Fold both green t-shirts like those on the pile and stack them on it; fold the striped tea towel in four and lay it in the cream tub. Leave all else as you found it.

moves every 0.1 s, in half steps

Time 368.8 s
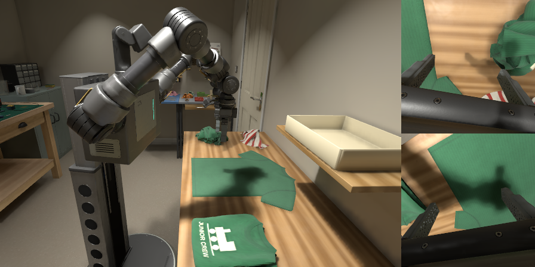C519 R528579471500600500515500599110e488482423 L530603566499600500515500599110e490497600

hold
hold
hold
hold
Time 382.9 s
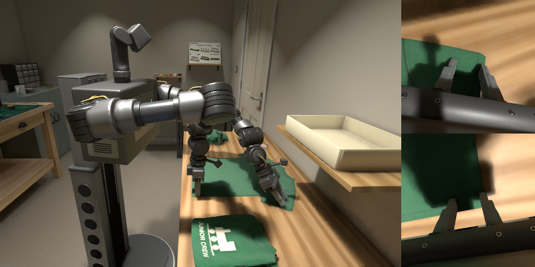C519 R500636452500600500506500400040e513530404 L588635435556577469452500412040e530556511

R500508500 L500506500
R500508500 L500506500
R500508500 L500508502
R500508500 L500508502
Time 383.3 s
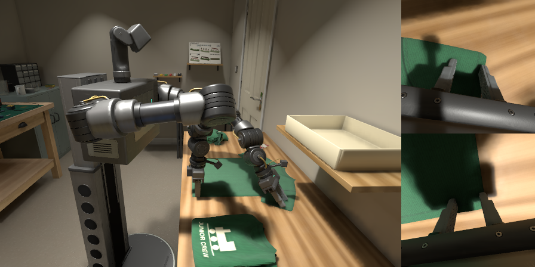C519 R500637452500600500506500400040e513531405 L588636435556577469452500412040e530557510

R500500500 L500498500
hold
R500500500
hold
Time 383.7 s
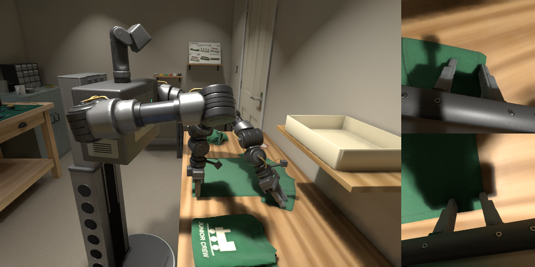C519 R500637452500600500506500400040e513531404 L588636435556577469452500412040e530557511

hold
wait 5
R500502500 L502502500
R500504500
hold
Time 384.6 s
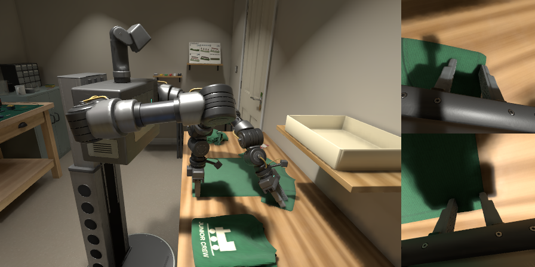C519 R500637452500600500506500400040e513531405 L588636435556577469452500412040e530557510

R500504500 L500502500
R500506500 L502504500
R500506500500500500495 L502504500500500500495
R500504502
R500504504500500500493 L504504502500500500490
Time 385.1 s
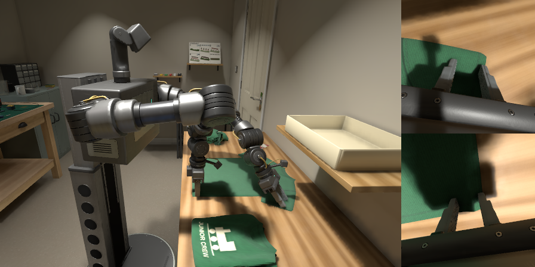C519 R500637452500600500506500400035e513531404 L588636435556576469452500412039e530557510

R500506504 L506504504
R500506504500500500495 L506504506502500500494
R500506506 L506504506
R500506506498500500494 L504506506500500502495
